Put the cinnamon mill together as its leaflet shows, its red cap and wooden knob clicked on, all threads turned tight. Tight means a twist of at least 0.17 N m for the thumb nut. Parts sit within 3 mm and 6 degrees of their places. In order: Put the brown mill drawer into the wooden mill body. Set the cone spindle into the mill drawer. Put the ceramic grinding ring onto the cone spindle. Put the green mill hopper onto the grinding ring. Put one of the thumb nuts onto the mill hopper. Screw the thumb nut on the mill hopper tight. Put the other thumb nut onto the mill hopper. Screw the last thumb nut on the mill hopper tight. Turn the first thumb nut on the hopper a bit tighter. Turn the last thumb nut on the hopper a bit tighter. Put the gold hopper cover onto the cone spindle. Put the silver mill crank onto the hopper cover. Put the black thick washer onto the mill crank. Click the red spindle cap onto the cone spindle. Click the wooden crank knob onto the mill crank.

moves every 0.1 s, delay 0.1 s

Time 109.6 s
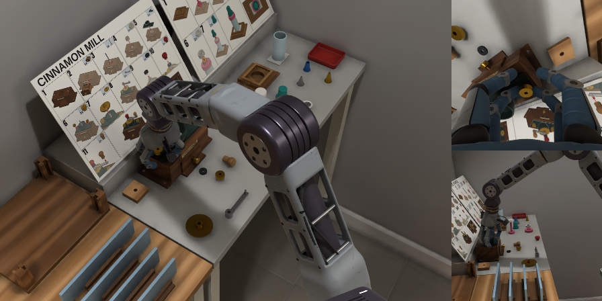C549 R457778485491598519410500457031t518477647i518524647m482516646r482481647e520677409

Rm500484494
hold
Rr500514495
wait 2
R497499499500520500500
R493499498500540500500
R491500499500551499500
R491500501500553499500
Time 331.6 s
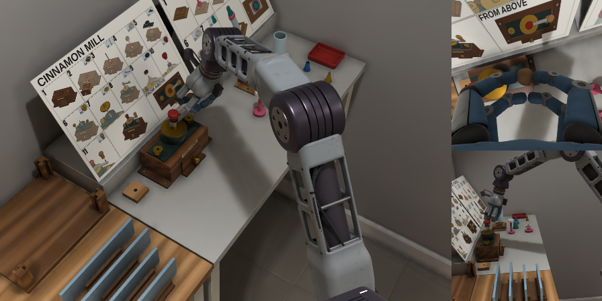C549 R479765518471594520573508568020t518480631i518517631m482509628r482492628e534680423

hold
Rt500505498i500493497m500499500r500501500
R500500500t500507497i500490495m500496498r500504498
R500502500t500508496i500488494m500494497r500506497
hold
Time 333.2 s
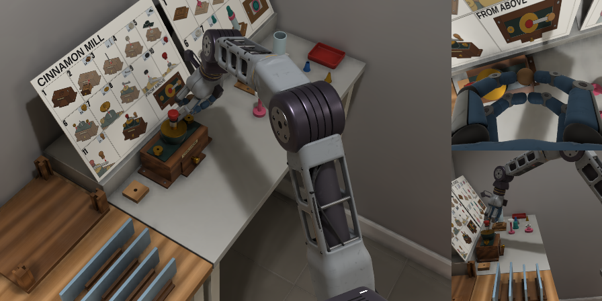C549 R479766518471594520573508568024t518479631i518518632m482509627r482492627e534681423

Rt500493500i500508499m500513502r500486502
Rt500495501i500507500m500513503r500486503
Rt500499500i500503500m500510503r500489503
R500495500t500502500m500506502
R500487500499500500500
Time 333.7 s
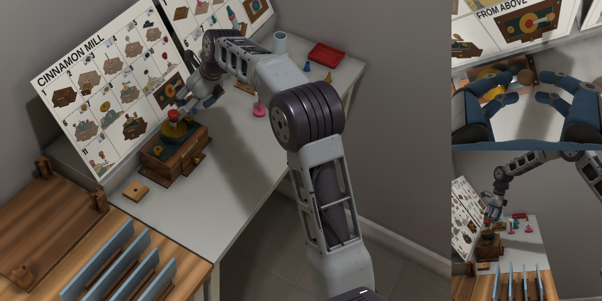C549 R479766518471594520573508568037t518472631i518526631m482522630r482478630e534681423

R500484500497500497500
R500490500493500493500r500499500
R499496500491500491500
R500498500491500491500
R500498500493500492500
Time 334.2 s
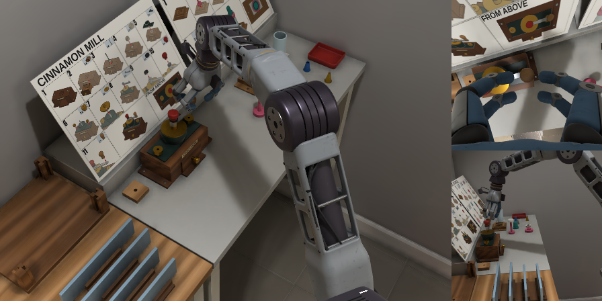C549 R479761518478597512574508567035t518474631i518526631m482525631r482475630e531683426

R500499500495500494500
R500499499496500496500
hold
R500500500
hold
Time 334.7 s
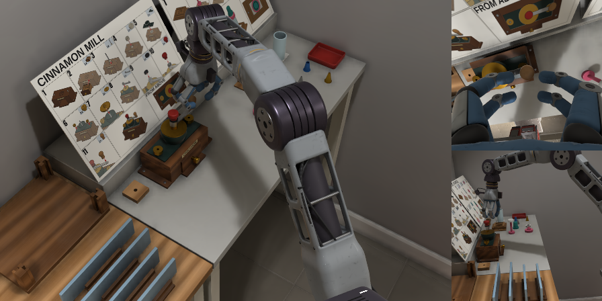C549 R479760517487599503574507567035t518474631i518526631m482525631r482475630e528688430

hold
Rt500504500i500497500m500496500r500503500
Rt500505500i500495500m500495500r500505500
Rt500505500i500495500m500495500
Ri500495500m500495500r500505500
Rt500502500i500495500m500495500r500505500
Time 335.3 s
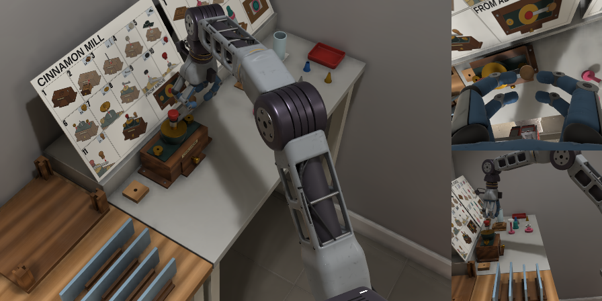C549 R479760517487599503574507567028t518478631i518522630m482522631r482478630e528688431

Rt500502500i500495500m500495500r500505500
Rt500503500i500495500m500495500r500505500
Rt500504500i500495500m500495500r500505500
Rt500504500i500495500m500495500r500505500
Rt500504500i500495500m500495500r500505500
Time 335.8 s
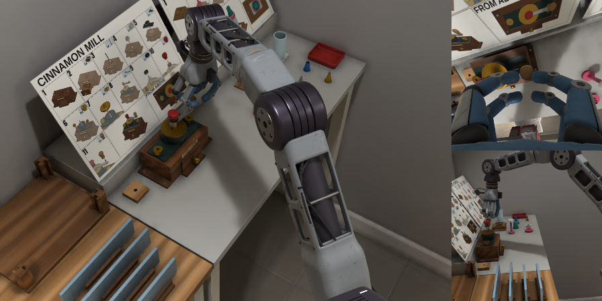C549 R479760517487599503574507567015t518483631i518515631m482514631r482486630e528688431

Rt500504500i500495500m500495500r500505500
Rt500504500i500495500m500495500r500505500
Rt500504500i500495500m500495500r500505500
Rt500505500i500495500r500505500
Rt500505500
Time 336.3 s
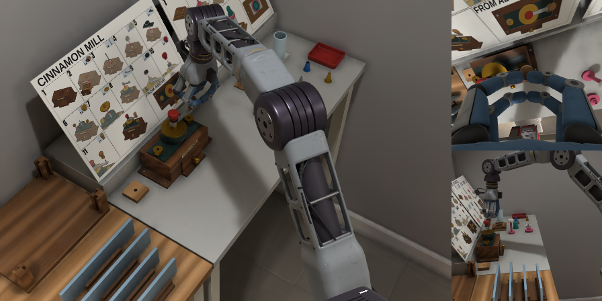C549 R479760517487599503574507567003t518489631i518508631m482507631r482492631e528688431

Rt500505499i500498500
Rt500502498i500497498m500495497r500504497
Rt500502498i500495497m500494497r500505497
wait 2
R501504500
R501507500
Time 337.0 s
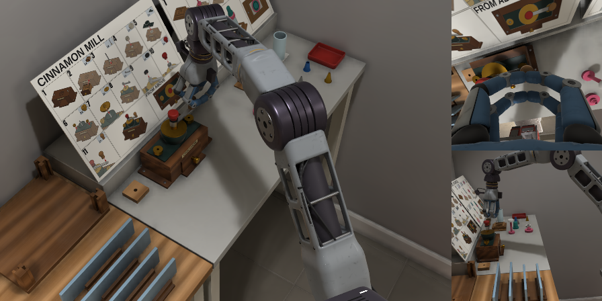C549 R479760517487599503574507567000t518493631i518505631m482506631r482494631e528688431

R501508500i500496498m500495497
R500507500t500502498m500496497
R501506500t500501498i500497498r500504497
R500507500t500501499
R500508500t500508495i500487491m500486490r500514490
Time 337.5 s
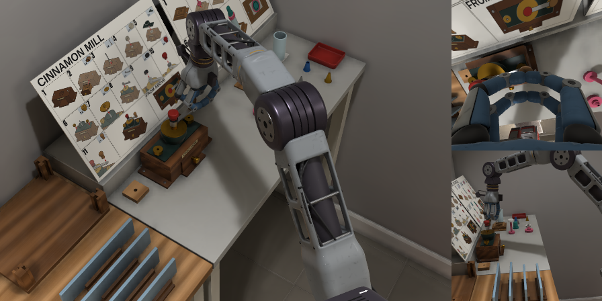C549 R480763517487599504574507567000t518493630i518505630m482506631r482494631e528688431

R500509500500499500500t500515490i500478483m500477481r500523482
R500510500t500518488i500474478m500472476r500527476
R500511500r500527478
R500512500i500474480m500472477
R501514500
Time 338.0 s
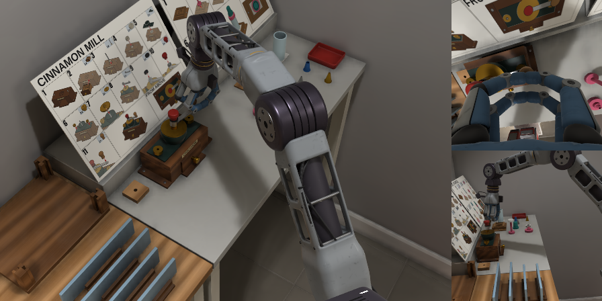C549 R480765518486599504574507567000t518494628i518504628m482505630r482495630e528688431

R501515500
R501516500
R500516499
hold
hold
R500511500
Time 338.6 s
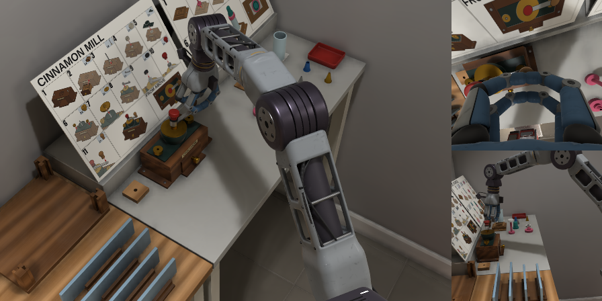C549 R480766518485599505573508567000t518494627i518504628m482505630r482495630e528688430

R500506500
R500502500
R500498500
R500495500i500474479
R501492500
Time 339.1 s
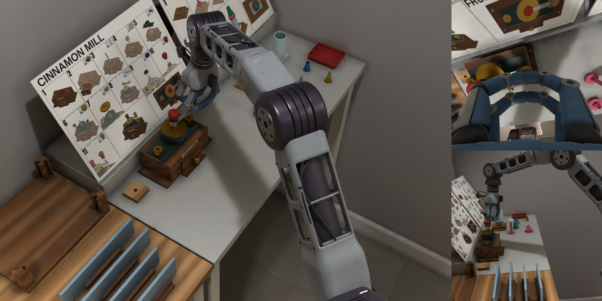C549 R480764518486599504574508567000t518494628i518504629m482505630r482495630e528688431

R500490500
R500490500
R500493500
hold
hold
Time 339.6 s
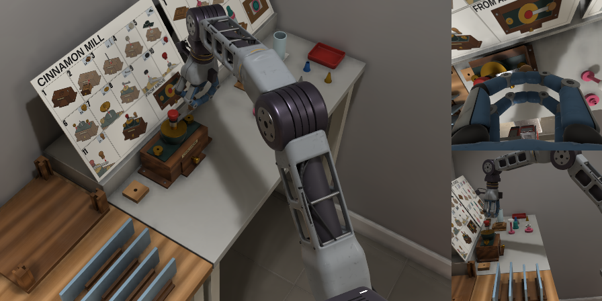C549 R480760518487599504574507567000t518494629i518504630m482505630r482495630e528688430

hold
R500501500502500501500t500513489i500478481m500477480r500523480
R500501499504500502500t500500497i500495493m500493492r500507492
R500500499506501502500t500485501i500516500m500515499r500485499
R499500499506501502500t500478502i500525502m500523501r500477501
R499501499507500503500t500482503i500522503
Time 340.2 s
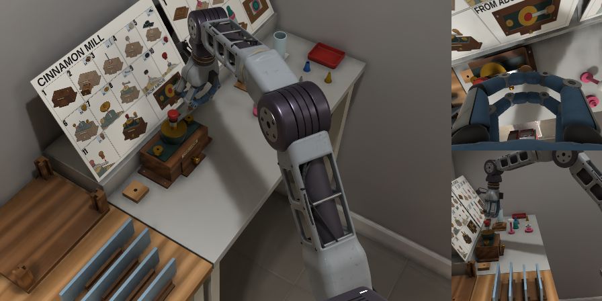C549 R480760518485598508574506567000t518490628i518505628m482507628r482493628e529686428

R500501499507500503500t500492501r500488502
R500501499506500503500i500504500m500504500
R499501499505500502500r500499500
R500501499505501502500t500501500
R500501500504501502500i500499500m500499500r500501500
